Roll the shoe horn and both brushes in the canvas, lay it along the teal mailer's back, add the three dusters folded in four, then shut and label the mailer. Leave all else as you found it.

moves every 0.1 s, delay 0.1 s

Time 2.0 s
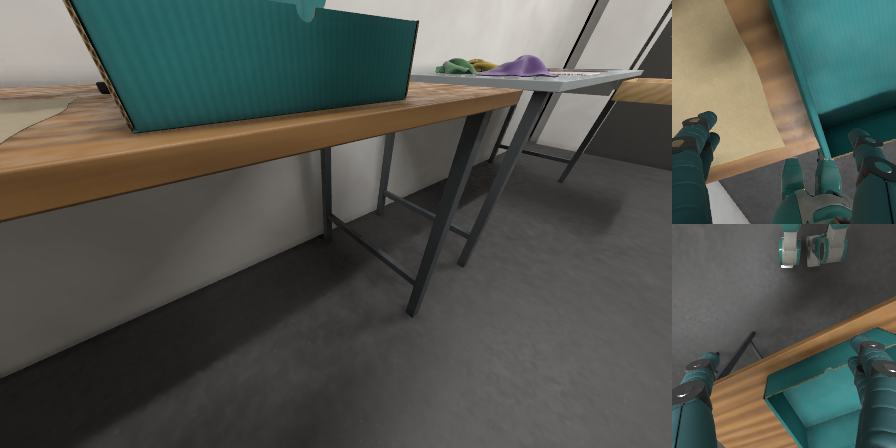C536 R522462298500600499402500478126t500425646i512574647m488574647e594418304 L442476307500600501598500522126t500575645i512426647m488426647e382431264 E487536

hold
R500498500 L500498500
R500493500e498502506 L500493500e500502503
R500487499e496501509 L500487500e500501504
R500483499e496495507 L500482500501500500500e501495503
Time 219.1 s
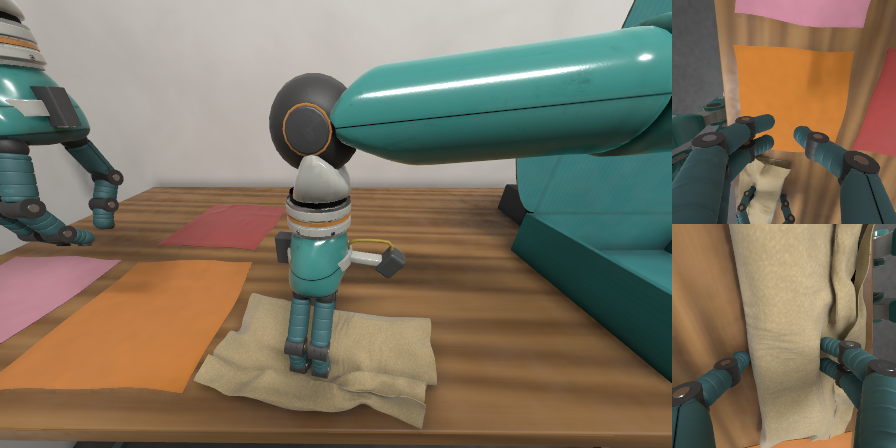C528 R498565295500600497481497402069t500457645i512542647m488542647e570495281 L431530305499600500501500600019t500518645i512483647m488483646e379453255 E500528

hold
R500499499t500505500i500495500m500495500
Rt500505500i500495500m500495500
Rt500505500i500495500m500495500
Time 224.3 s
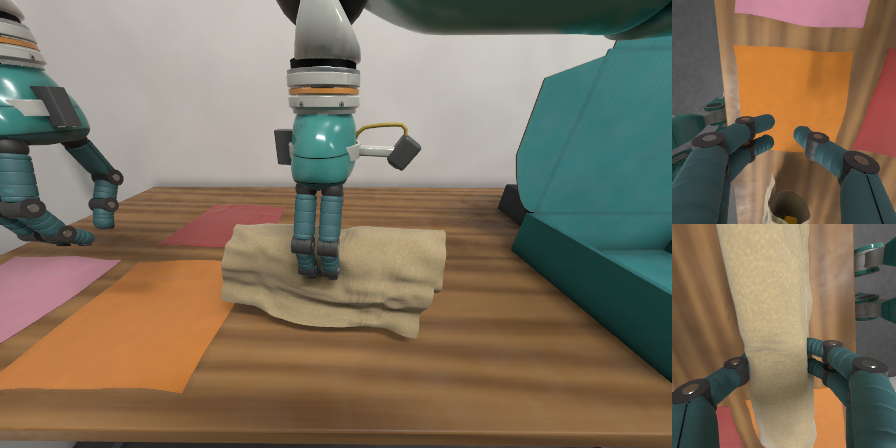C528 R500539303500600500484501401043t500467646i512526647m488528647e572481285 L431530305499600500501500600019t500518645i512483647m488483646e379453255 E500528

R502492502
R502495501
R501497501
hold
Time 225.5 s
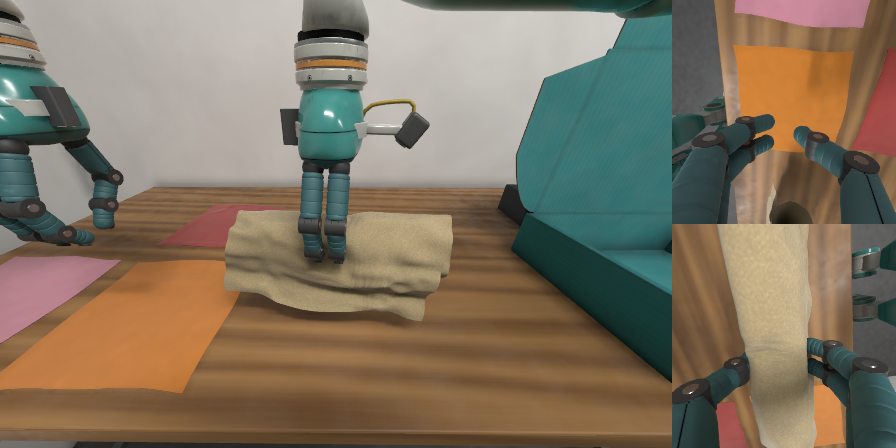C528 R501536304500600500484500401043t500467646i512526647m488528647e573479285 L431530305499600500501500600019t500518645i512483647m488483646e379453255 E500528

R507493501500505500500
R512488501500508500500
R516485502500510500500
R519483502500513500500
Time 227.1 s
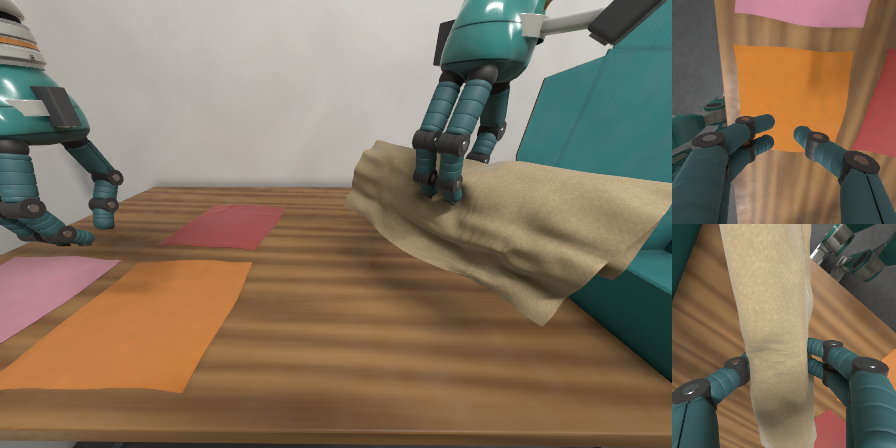C528 R536519305500600500418500443043t500467646i512527647m488528647e603470274 L431530305499600500501500600019t500518645i512483647m488483646e379453255 E500528

R522497500500515500500
R522497500499515500500
R523497500499515500500
R524497500500515500500
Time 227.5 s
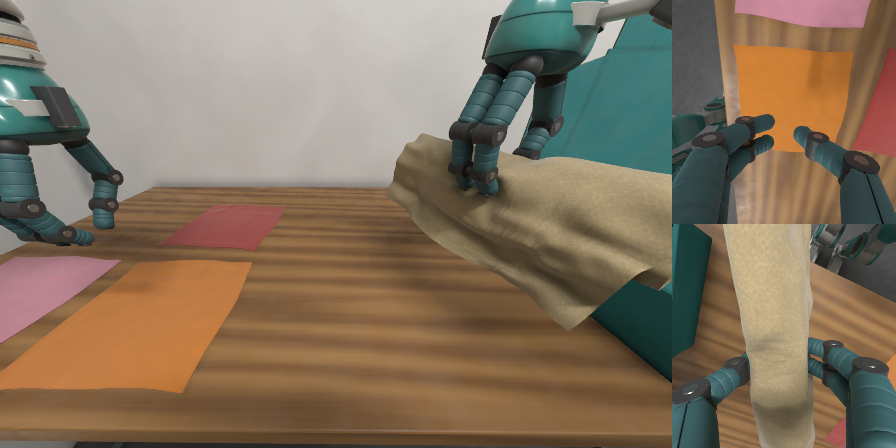C528 R545518305500600500408500461043t500467646i512527647m488528647e608469270 L431530305499600500501500600019t500518645i512483647m488483646e379453255 E500528

R524497499500515500500
R523498498500514500500
R523498499500515500500
R522498499500515500500
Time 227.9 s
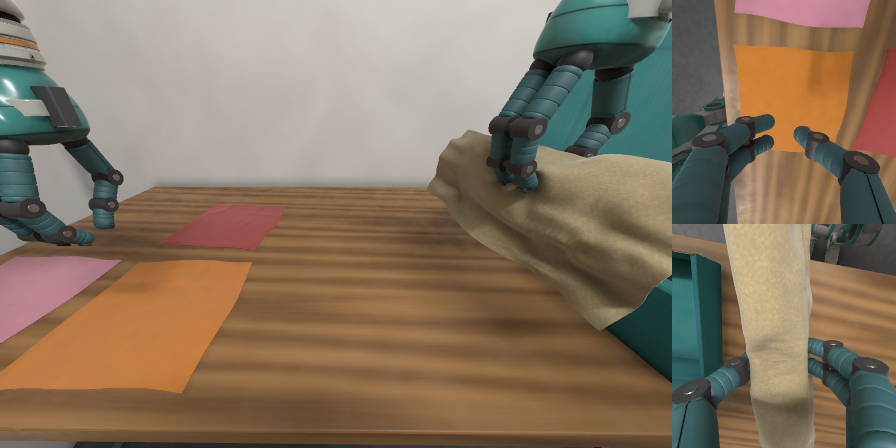C528 R555517304500600500402500482043t500467646i512527647m488528647e616468264 L431530305499600500501500600019t500518645i512483647m488483646e379453255 E500528

R523498499500515500500e514492485
R524499499500515500500
R524499499500515500500
R522499499500514500500
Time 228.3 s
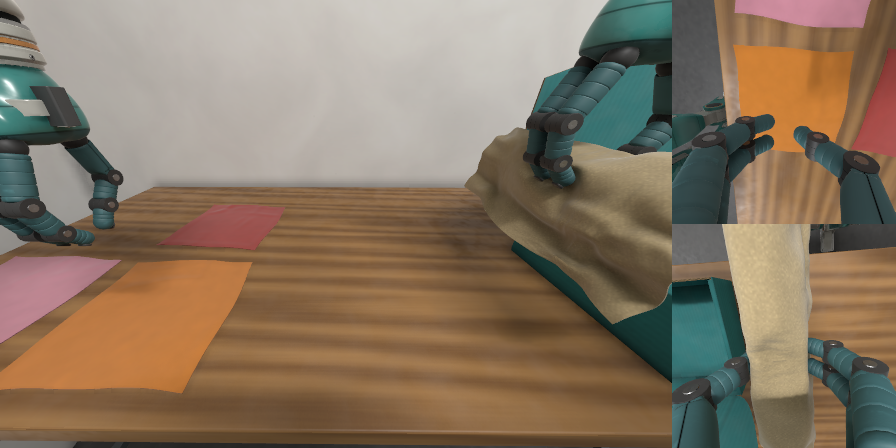C528 R567517303500600500400500509043t500467646i512527647m488528647e623465256 L431530305499600500501500600019t500518645i512483647m488483646e379453255 E500528

R522499499500515500500
R522500499500515500500
R522500499500515500500
R522499499500515500500
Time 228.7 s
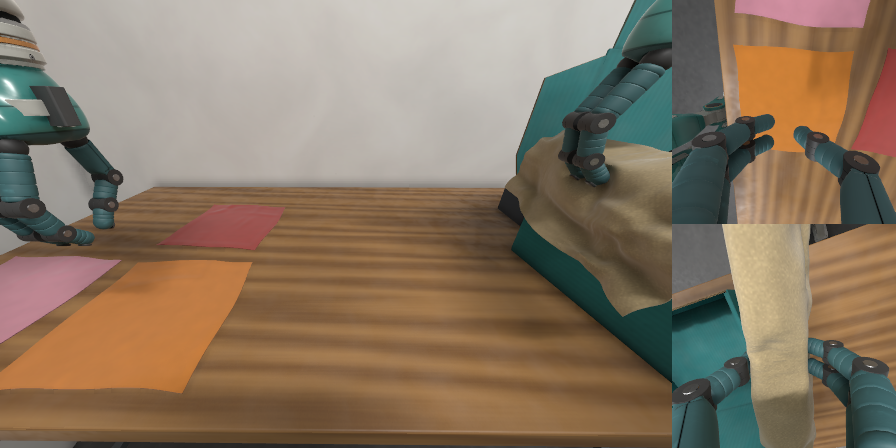C528 R577516303500600500405500531043t500467646i512527647m488528647e628463249 L431530305499600500501500600019t500518645i512483647m488483646e379453255 E500528

R522500499500515500500
R522500499500515500500
R521500499500515500500
R521499499500515500500
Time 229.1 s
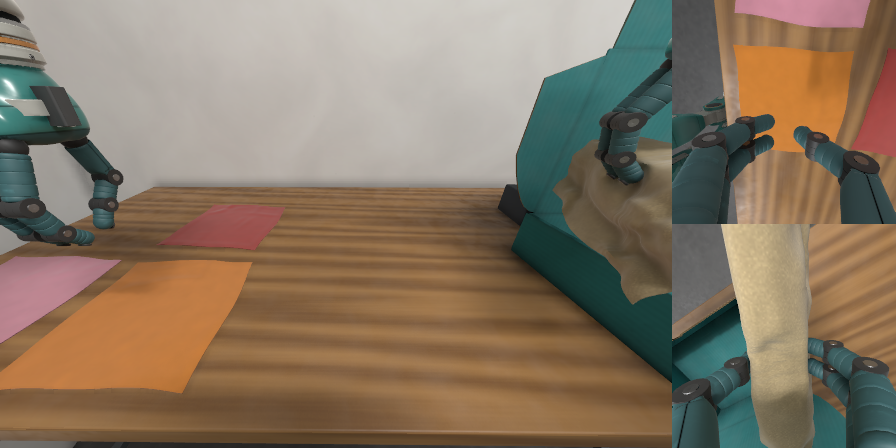C528 R586516302501600500415501552043t500467646i512527647m488528647e631462243 L431530305499600500501500600019t500518645i512483647m488483646e379453255 E500528

R521499499500514500500
R521500499500514501500
R522500499500515501500
R522500500500515500500
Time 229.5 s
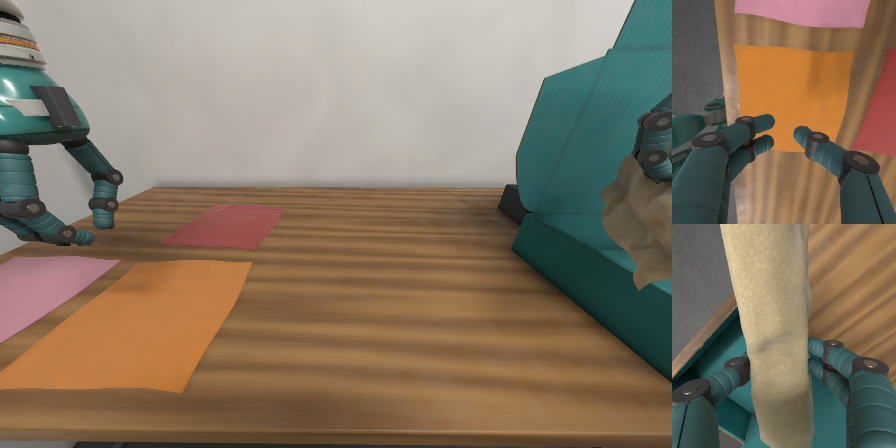C528 R596516302500600500429500570043t500467646i512527647m488528647e634460238 L431530305499600500501500600019t500518645i512483647m488483646e379453255 E500528

R521500500500515500500
R521500499500515500500
R521499499501515500500
R521500500501515500500
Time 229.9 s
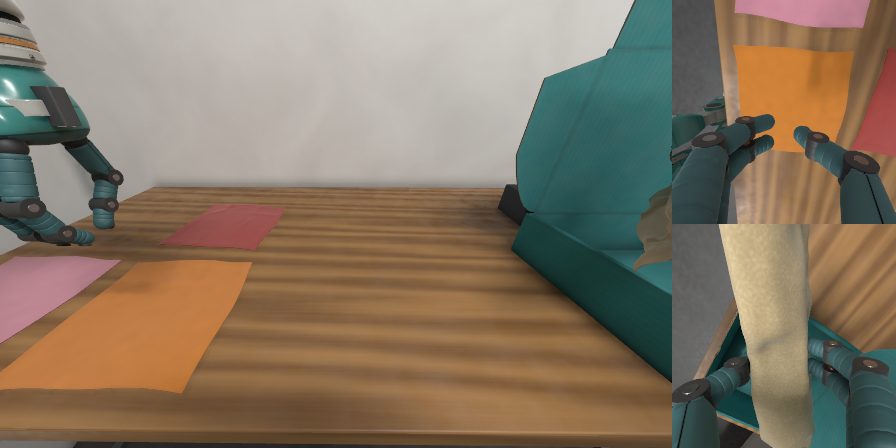C528 R605516301500600500447500585043t500467646i512527647m488528647e635458233 L431530305499600500501500600019t500518645i512483647m488483646e379453255 E500528

R521501500501515500500
R521501500501515500500
R521501500502515501500
R521502500502514501500
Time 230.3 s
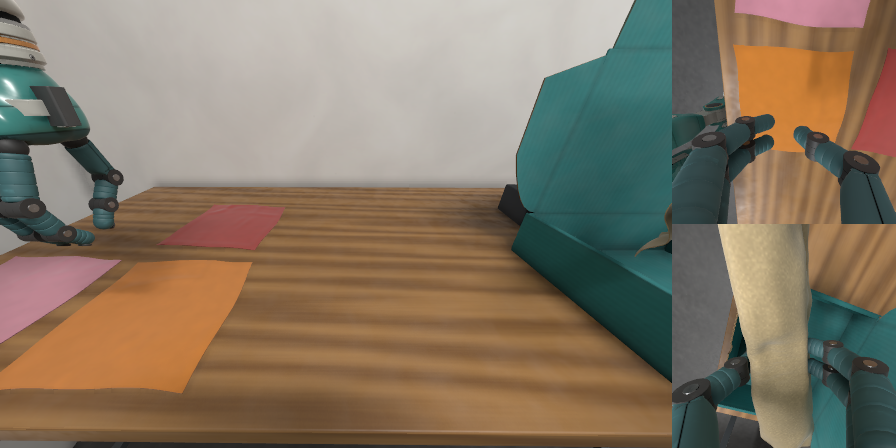C528 R615517301499600502468498595043t500467646i512527647m488528647e636457229 L431530305499600500501500600019t500518645i512483647m488483646e379453255 E500528

R521502499501515500500
R521502500501515500500
R521502500501515500500
R519502500501513500500
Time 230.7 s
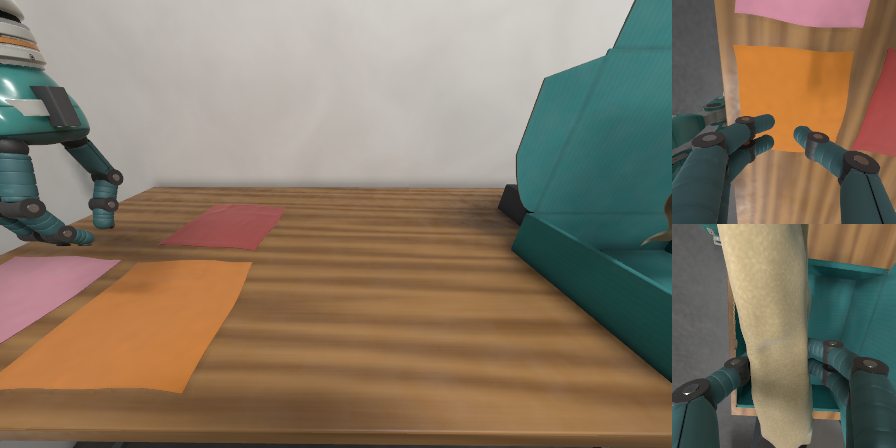C528 R623518301500600503487497599043t500467646i512527647m488528647e637456227 L431530305499600500501500600019t500518645i512483647m488483646e379453255 E500528

R515502500501511501500
R512502500501509501500
R508501499501506500500
R504500500
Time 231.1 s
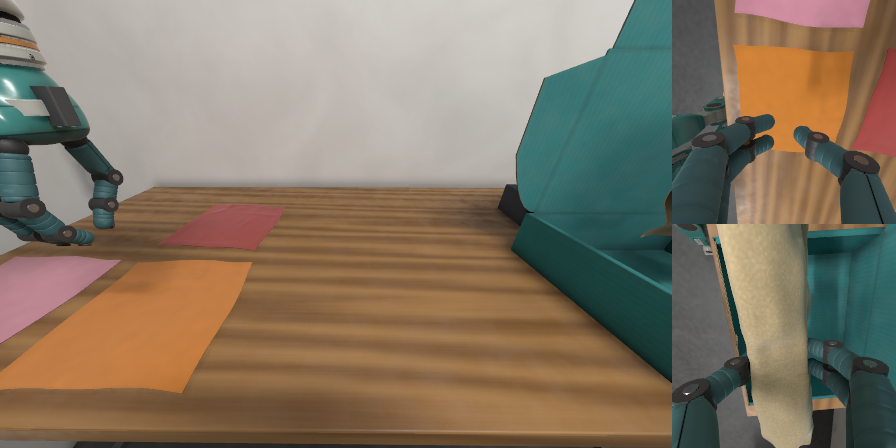C528 R629519301499600504503496600043t500467646i512527647m488528647e637456225 L431530305499600500501500600019t500518645i512483647m488483646e379453255 E500528

hold
hold
hold
E498500
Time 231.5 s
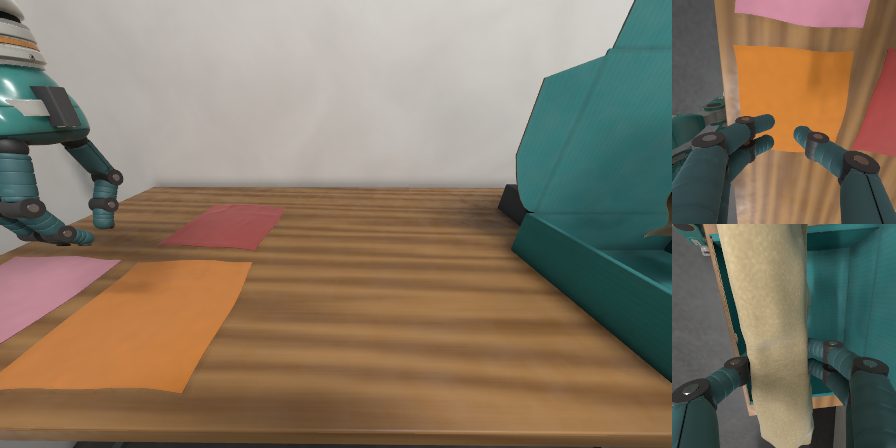C528 R630519301500600505504495600043t500467646i512527647m488528647e637456225 L431530305499600500501500600019t500518645i512483647m488483646e379453255 E500528

E482500
E452500
E418500
E390500
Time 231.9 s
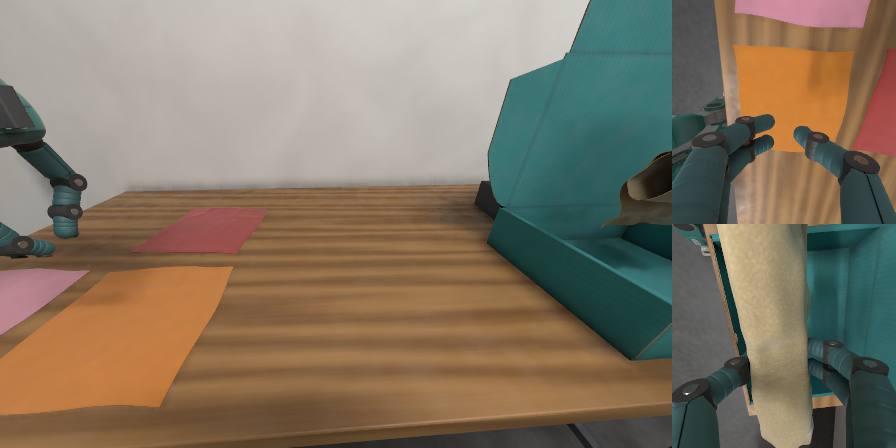C528 R624513313500600505496495600043t500467646i512527647m488528647e637450237 L425524301499600500493500600019t500518645i512483647m488483646e377447248 E491528

E377500
E380500
E400500
E433500
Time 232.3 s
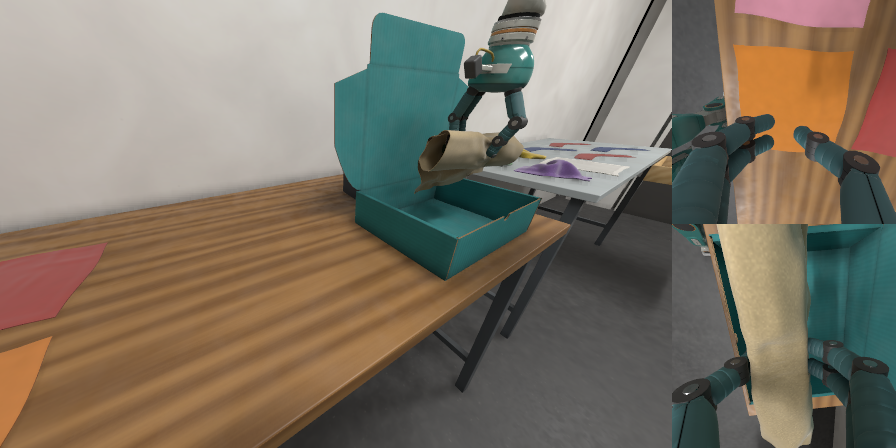C528 R566515363497600504449495586043t500467646i512527647m488528647e614452303 L398526258500600499446500584019t500518645i512483647m488483646e381449188 E461528

hold
hold
hold
hold
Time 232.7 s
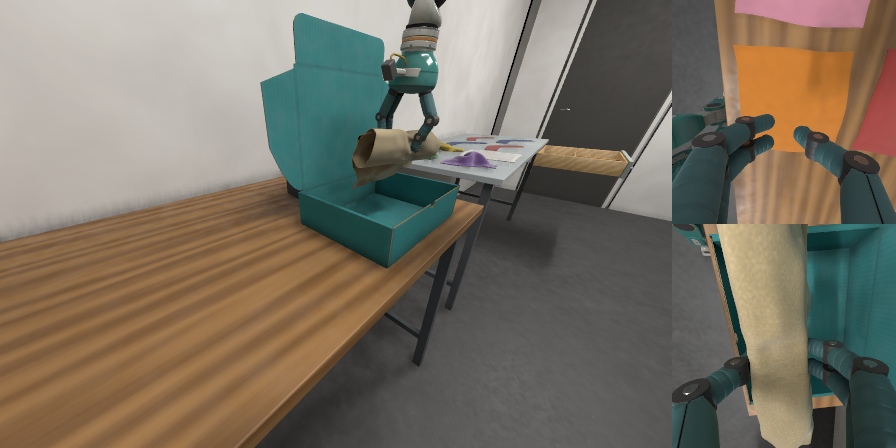C528 R537519371496600503432495573043t500467646i512527647m488528647e597456323 L395530233500600499430500571019t500518645i512483647m488483646e393453161 E454528

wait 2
R500502500
R500505500
R500508500
R500511500
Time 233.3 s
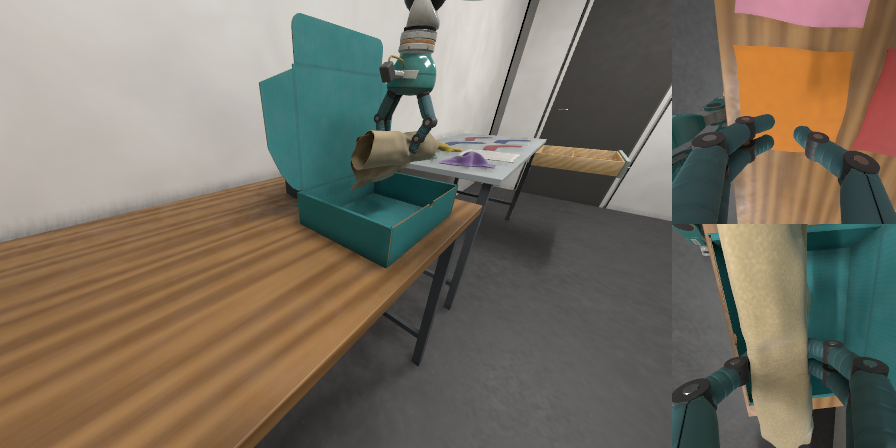C528 R536520372496600503432495573043t500467646i512527647m488528647e596456324 L395530232500600499429500571019t500518645i512483647m488483646e394453161 E454528

R500514500501500501500e500499500
R500516500
R500515500
R500515500
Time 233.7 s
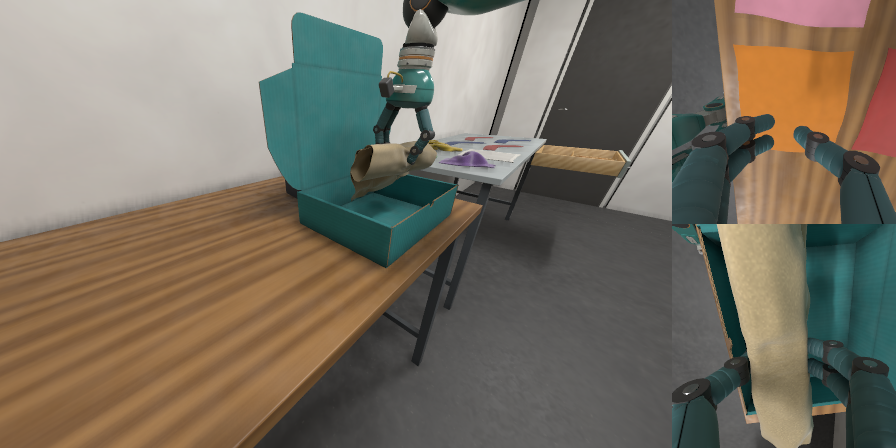C528 R536526372496600504432494573043t500467646i512527647m488528647e596457324 L395530232500600499429500571019t500518645i512483647m488483646e394453160 E454528

R500516500501499501500
R499516500
R499515500
R499516501501500500500
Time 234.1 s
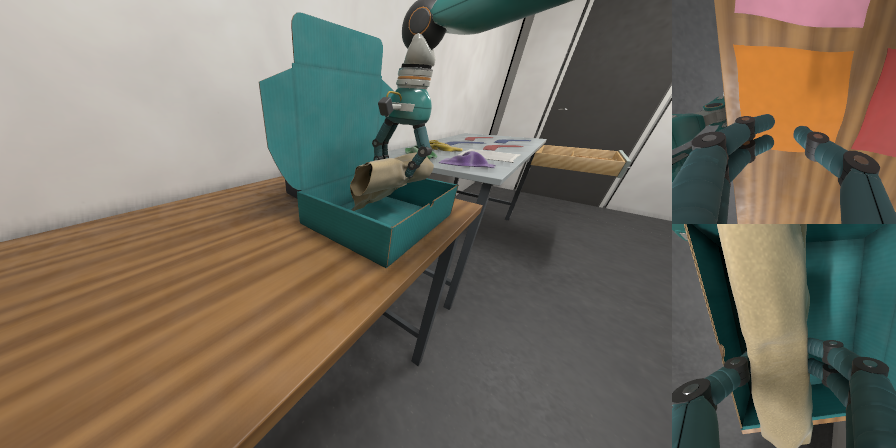C528 R536533372495600505431493572043t500467646i512527647m488528647e596459324 L395530232500600499429500571019t500518645i512483647m488483646e394453160 E454528

R498516502501500501500
R498516502
R497515503501500501500
R496513504
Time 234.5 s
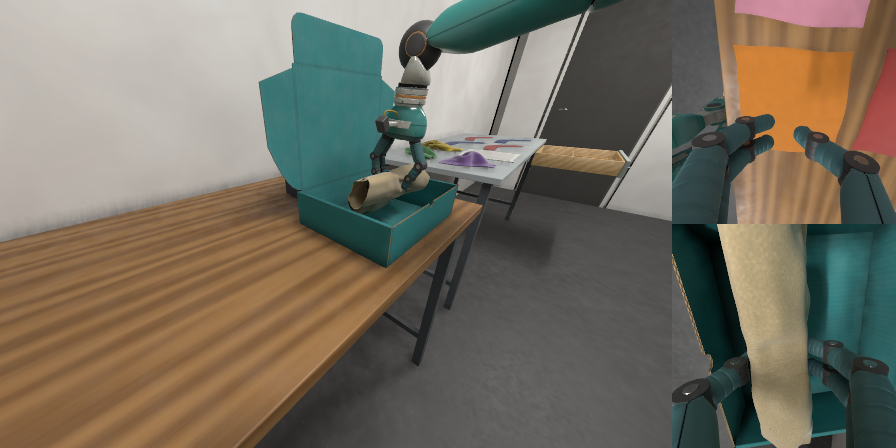C528 R535541372494600506431492572043t500467646i512527647m488528647e595462325 L395530232500600499429500571019t500518645i512483647m488483646e394453160 E454528

R494511506502501501500
R493510507502501502500
R491510508502500502500
R490510509502500502500
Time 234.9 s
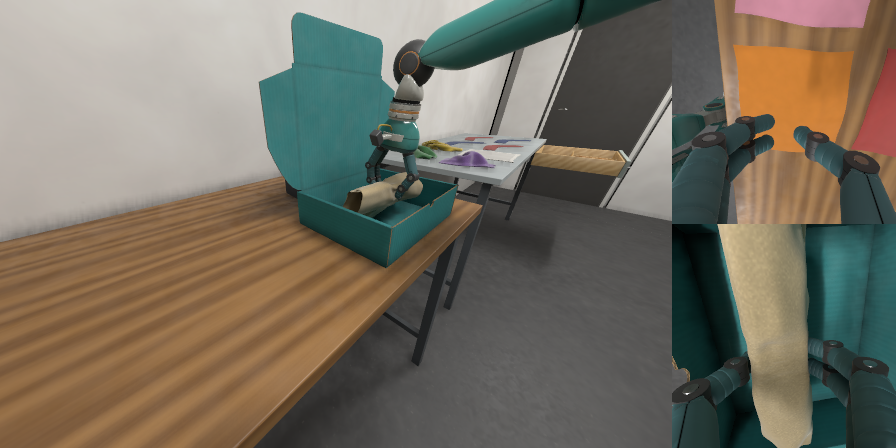C528 R533546375492599508432489572043t500467646i512527647m488528647e592466327 L395530232500600499429500571019t500518645i512483647m488483646e394453161 E454528

R490510509
R491509509502500501500
R490509509502500502500
R491509509
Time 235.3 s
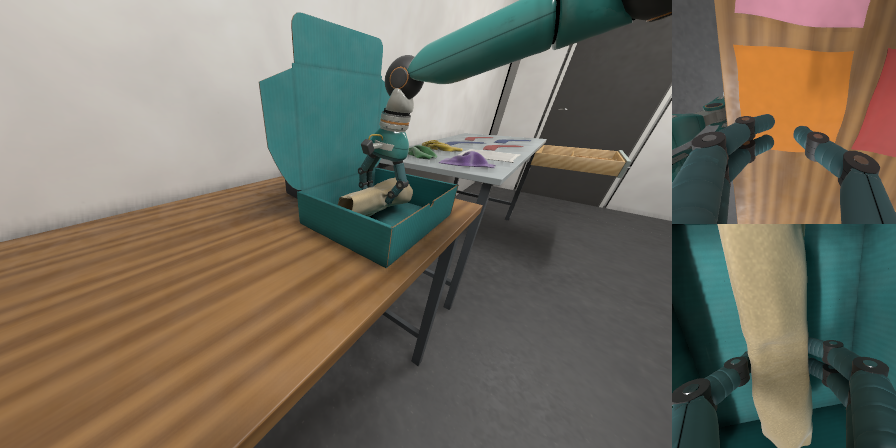C528 R528550380490599510432485572043t500467646i512527647m488528647e588470329 L395530232500600499429500571019t500518645i512483647m488483646e394453160 E454528

R492509509501500501500
R491509508501500501500
R490509508502500501500
R491509509502500501500
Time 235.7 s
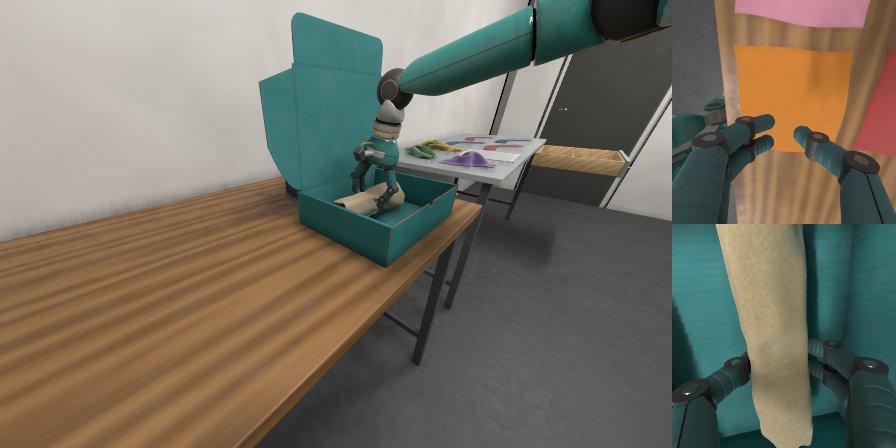C528 R524555384488599512432483572043t500467646i512527647m488528647e584474331 L395530232500600499429500571019t500518645i512483647m488483646e394453160 E454528

R492509508501500501500
R493508506501500501500
R495505504501500501500
R497503503
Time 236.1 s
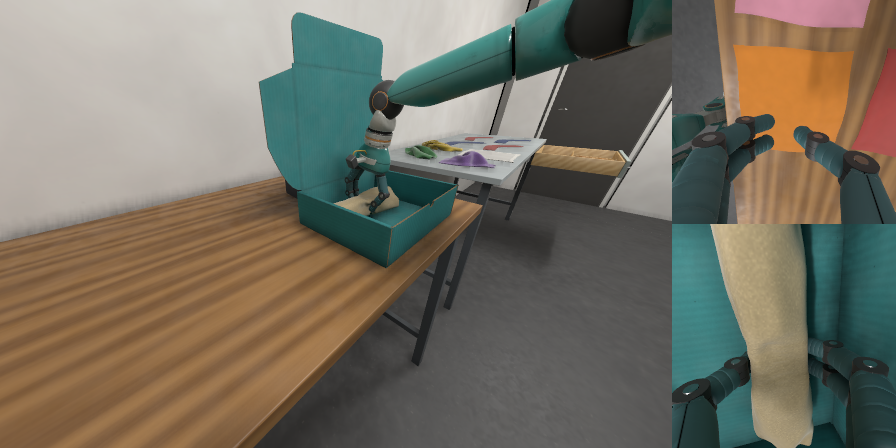C528 R521558387487598513432482571043t500467646i512527647m488528647e581477332 L395530232500600499429500571019t500518645i512483647m488483646e394453160 E454528

R498502502
hold
hold
hold
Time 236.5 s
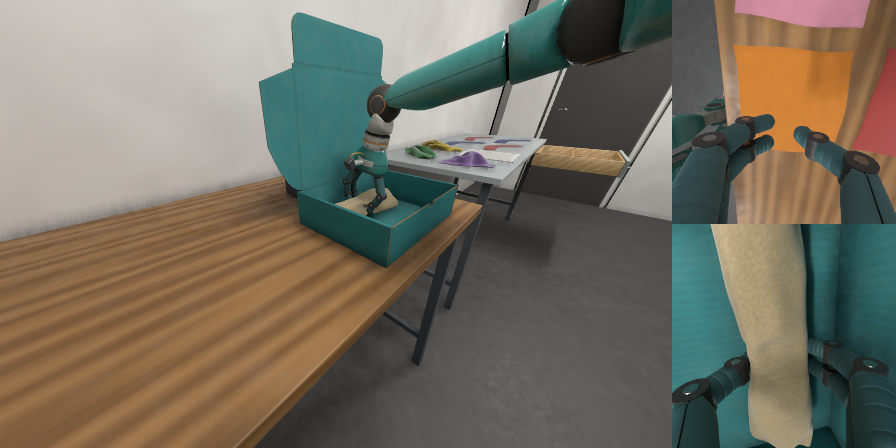C528 R520559388487598514432481571043t500467646i512527647m488528647e580478332 L395530232500600499429500571019t500518645i512483647m488483646e394453161 E454528

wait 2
R499501501
R498504501
R498504501500499501500
R499503500
R500502500
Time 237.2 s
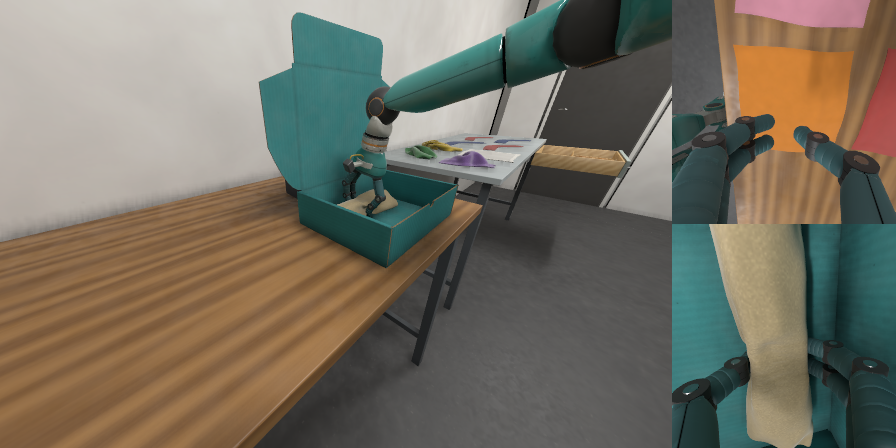C528 R520561388486598514432481571043t500467646i512527647m488528647e579480332 L395530232500600499429500571019t500518645i512483647m488483646e394453161 E454528

R500502500
R500502500
R500502500
R500502500e498498500
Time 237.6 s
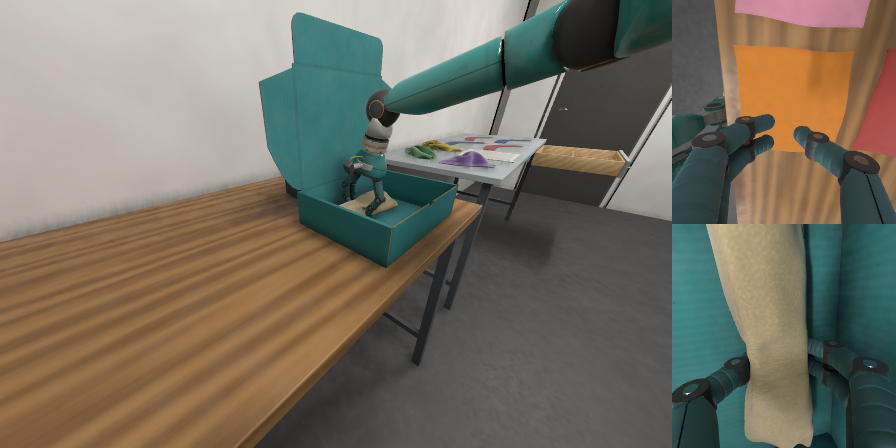C528 R520562388486598513432481571043t500467646i512527647m488528647e579480332 L395530232500600499429500571019t500518645i512483647m488483646e394453161 E454528

R500502500e497498501
R500500500e500501500
hold
hold
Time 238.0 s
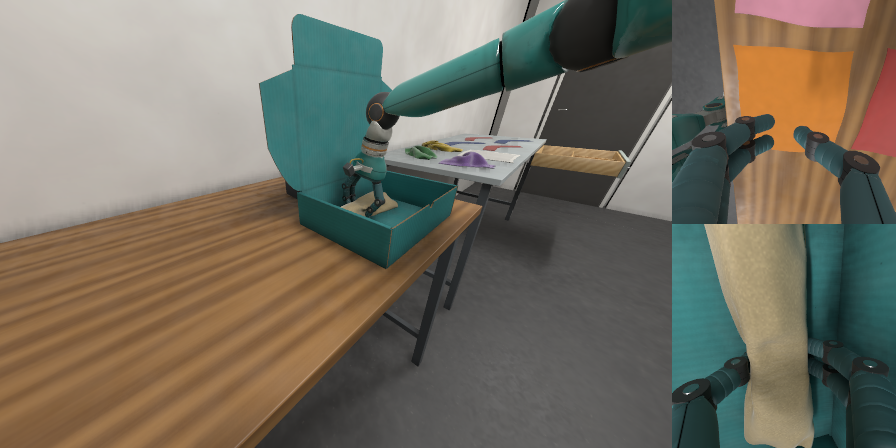C528 R520563388486598513432481571043t500467646i512527647m488528647e578480332 L395531232500600499429500571019t500518645i512483647m488483646e394453161 E454528

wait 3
R500499500
Rt500513497i500492498m500492498
R500498500t500502499i500503499m500502499
Rt500493500i500512500m500511500
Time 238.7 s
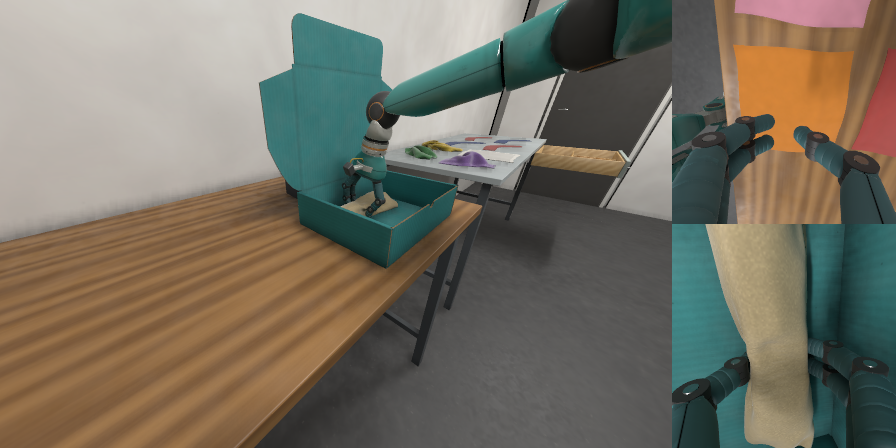C528 R520562388486598513432481571043t500467646i512527647m488528647e579480332 L395530232500600499429500571019t500518645i512483647m488483646e394453161 E454528

R500498500t500490500i500514500m500513500
Rt500490500i500512500m500512500
Rt500495500m500506500
Ri500502500
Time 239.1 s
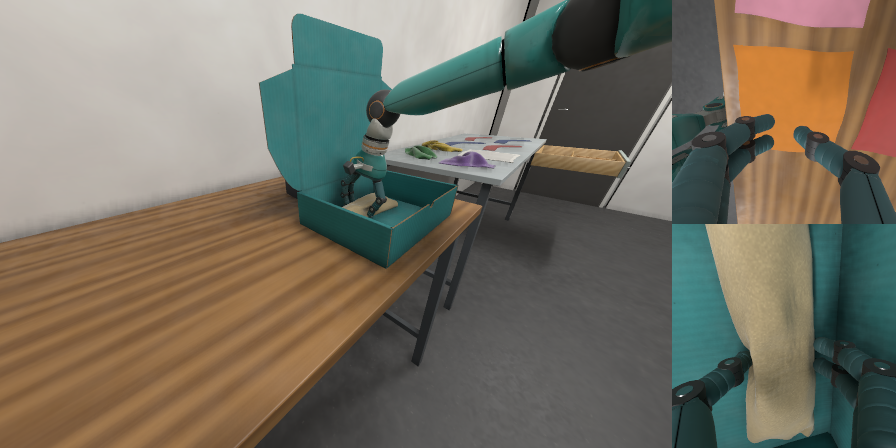C528 R520562388486598514432480571065t500458645i512540647m488540647e579480332 L395530232500600499429500571019t500518645i512483647m488483646e394453161 E454528

hold
hold
R501499501502500501500
R501498502504500503500
R502497502505501505500
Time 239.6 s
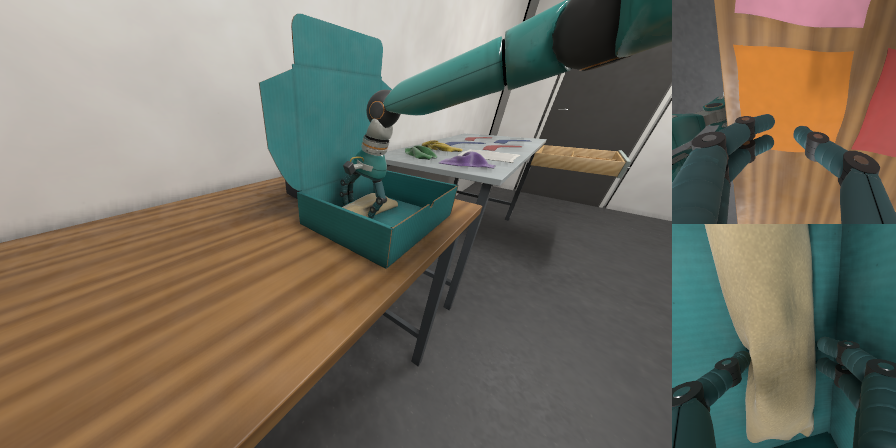C528 R520561388485598516432478570066t500458645i512541647m488541647e581479331 L395530232500600499429500571019t500518645i512483647m488483646e394453161 E454528

R502496502507501507500
R502495501508500508500
R501495501508500508500
R500496501507500508500
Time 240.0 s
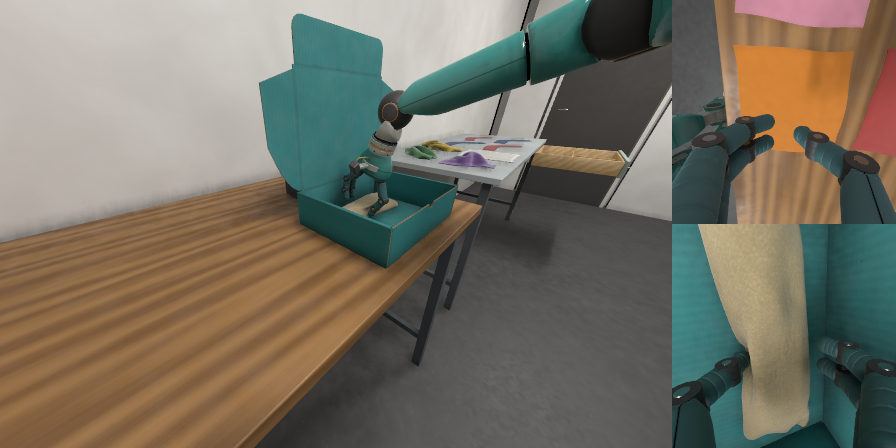C528 R520559389475593526436464567066t500458645i512541647m488541647e588477329 L395530232500600499429500571019t500518645i512483647m488483646e394453161 E454528

R499496501507500507500
R499496501508500507500
R499497501507500508500
R500498501506500506500
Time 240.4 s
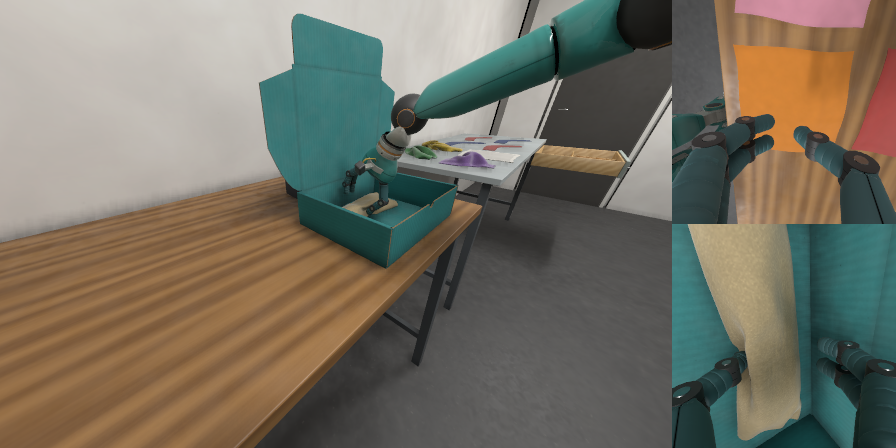C528 R520558390466587535440451563066t500458645i512541647m488541647e592475327 L395530232500600499429500571019t500518645i512483647m488483646e394453161 E454528

R500498501505500504500
R499498501502500503500
hold
hold
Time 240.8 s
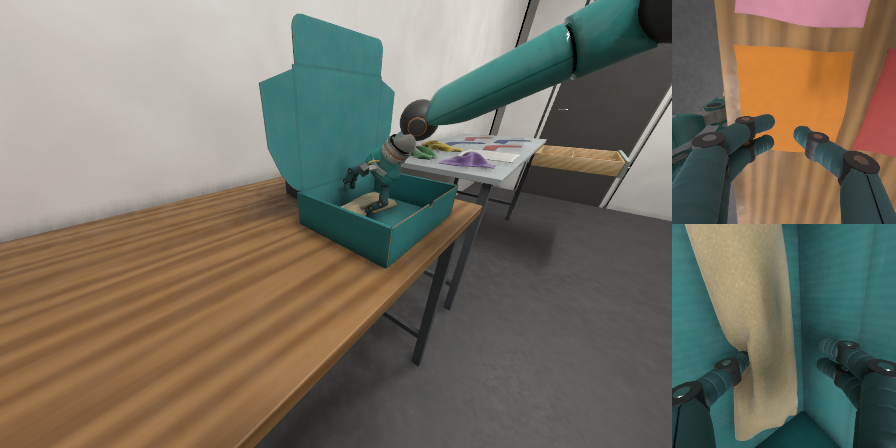C528 R519557390460582541444443560066t500458645i512541647m488541647e595474326 L395530232500600499429500571019t500518645i512483647m488483646e394453161 E454528

hold
Rt500504500i500496500m500496500
R500501500t500512500i500488500m500488500
R499501501t500512500i500488500m500488500
R498501502t500508500i500493500m500493500
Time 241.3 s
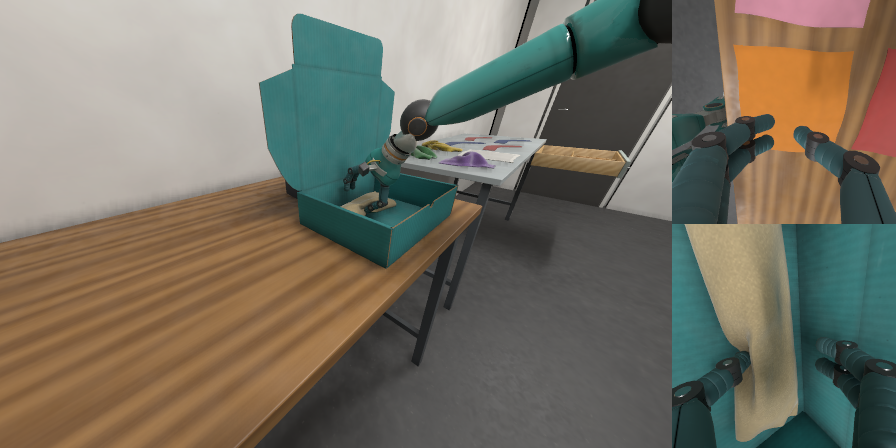C528 R519557390460582541444443560055t500463646i512535647m488535647e595475326 L395530232500600499429500571019t500518645i512483647m488483646e394453161 E454528

R497501503501500500500t500507499i500495499m500495499
R497501503t500503500i500497500m500497500
R497501503t500507498i500494499m500494499
R497501502t500516495i500488497m500487497
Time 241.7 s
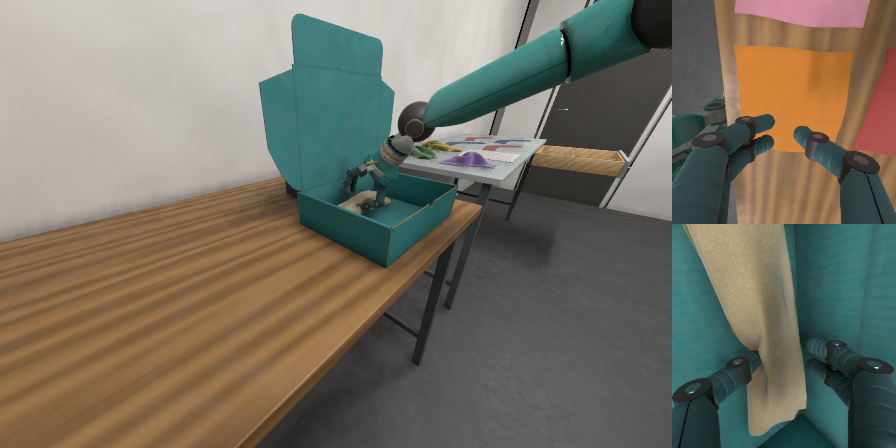C528 R518557391460582541444442559041t500470645i512528646m488529646e593476327 L395530232500600499429500571019t500518645i512483647m488483646e394453161 E454528

R497501502t500504500i500497500m500497500
R497501503t500497502i500502501m500502501
R497501503500499501500t500491503i500506502
R498501503
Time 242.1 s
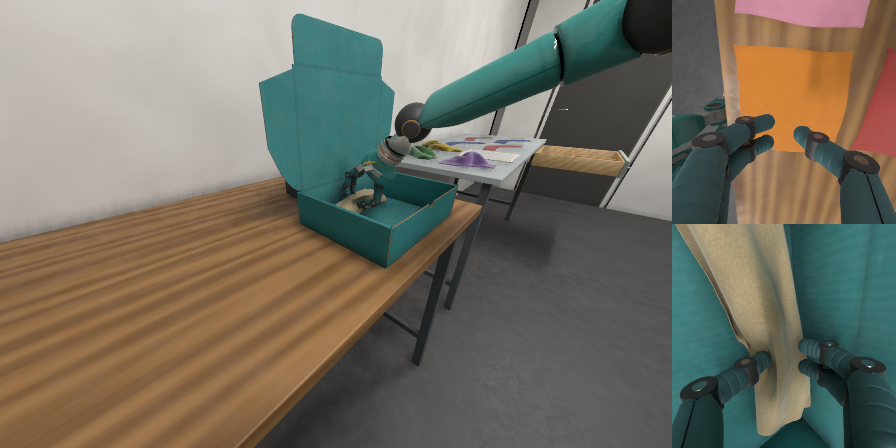C528 R517558392460582541444442559032t500475645i512524646m488524646e592477327 L395530232500600499429500571019t500518645i512483647m488483646e394453161 E454528

R498502502501500500500t500496500
R497501502t500498500m500501500
R498501501
hold
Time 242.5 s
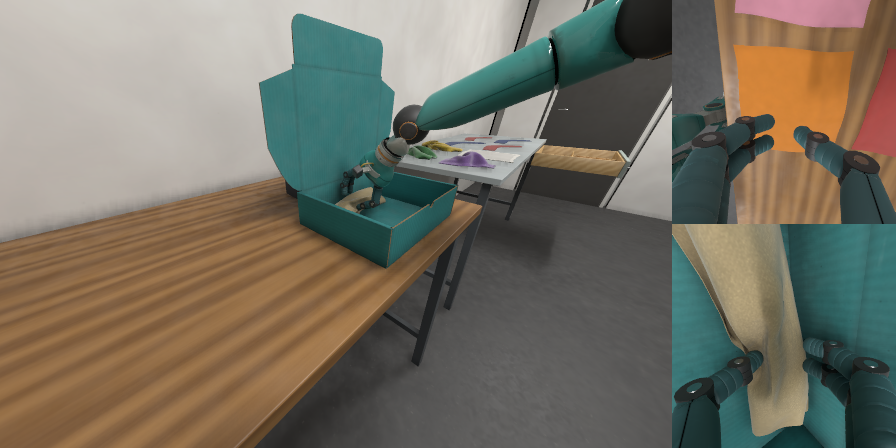C528 R516558393459581542444442558040t500470645i512527647m488527647e591478327 L395530232500600499429500571019t500518645i512483647m488483646e394453161 E454528

hold
Rt500501500
hold
hold
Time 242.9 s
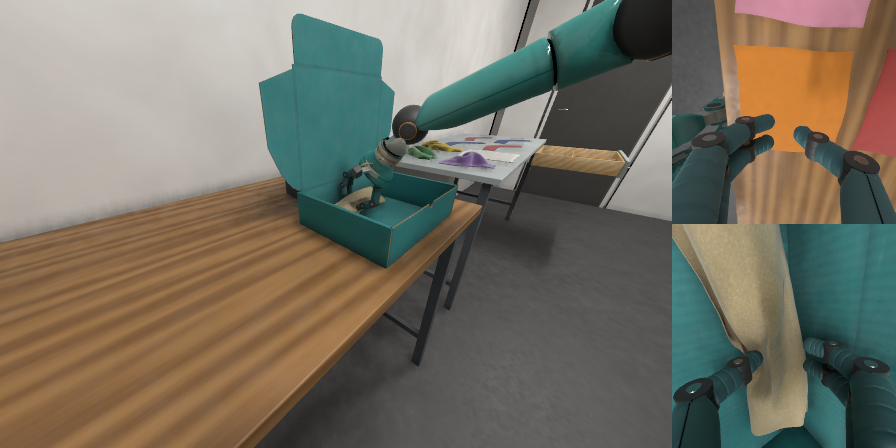C528 R516558393459581542444442558040t500470645i512527647m488527647e591478327 L395530232500600499429500571019t500518645i512483647m488483646e394453161 E454528

Rt500501500
Rt500501500
hold
R503498498t500501500
R506495494t500501500
